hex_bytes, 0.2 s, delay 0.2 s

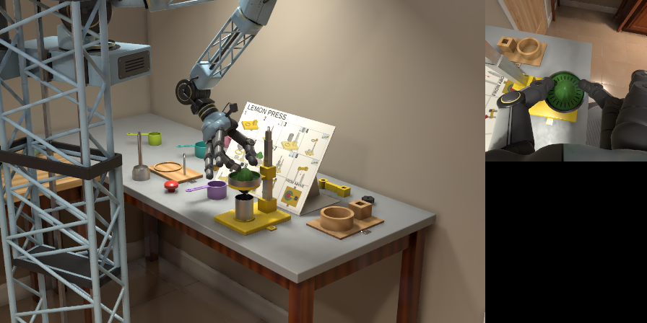R 6 655 1925, 56 65 -52, -67 -2 -75, 46, tips 0 -36 175, 30 118 163, 0 33 178, -30 118 163. Base. Camera 851, 0 32 95, 100 -1 0

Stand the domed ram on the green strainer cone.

7C672B68F8CD805747EAE80085C7E68007E88148007897D98007E0815800800800
